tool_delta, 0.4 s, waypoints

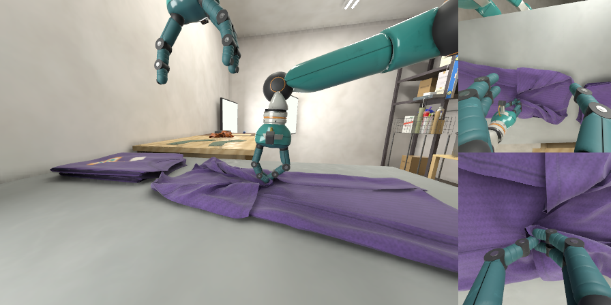R 108 143 402, -5 100 1, -95 -5 30, 0, tips 0 -3 140, 12 5 142, -12 5 143. L -59 -93 270, 1 99 -15, -93 6 36, 115, tips 0 67 145, 12 -65 146, -12 -65 147. Base. Head -28 10. Camera 166, 0 17 98, 100 0 0

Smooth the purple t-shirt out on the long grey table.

R501500498t500520488i500482492m500481491 L500500500500500500499t500500500i500500500m500500500 B500500500 E501500
